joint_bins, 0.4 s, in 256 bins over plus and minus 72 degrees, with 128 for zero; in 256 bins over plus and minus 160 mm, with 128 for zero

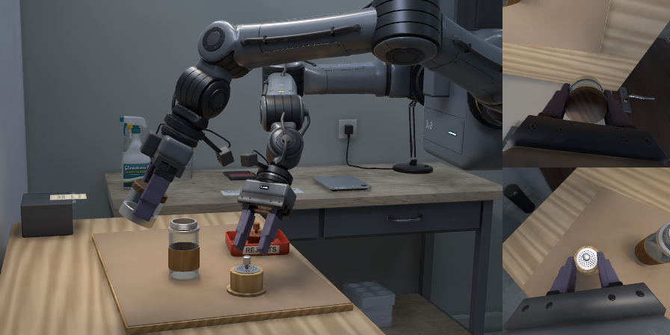R joints 89 10 -99 97 -46 -21 -65, 500 153 1146, 36 51 -78, 82 -58 0, 40. L joints 117 34 -123 78 -58 4 141, 694 285 1255, 47 3 -88, -8 100 -1, 60. Torso joints 585. Base. Camera 660 1487 1544, -12 -98 -19, -99 12 1

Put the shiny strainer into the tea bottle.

125 124 126 121 132 128 124 108 128 128 128 128 128 128 128 137 128 128 128 128
